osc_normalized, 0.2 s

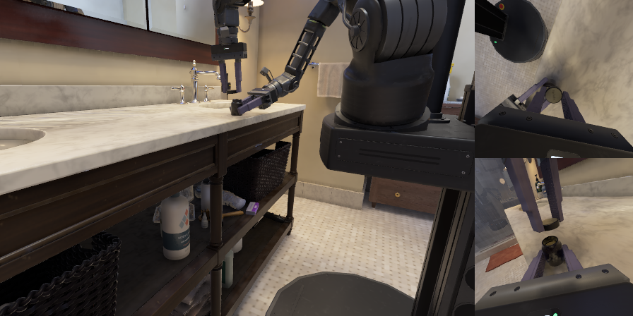R 509 -130 441, 43 82 -38, 88 -47 0, 40. L 524 -114 511, -6 -9 -99, 98 17 -7, 38. Camera 58 720 531, 45 -85 -27, -88 -47 2

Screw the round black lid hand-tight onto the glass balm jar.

[0.000, 0.002, -0.001, 0.005, 0.003, 0.001, 0.44, -0.056, -0.044, -0.045, -0.020, 0.012, 0.084, 1.00]
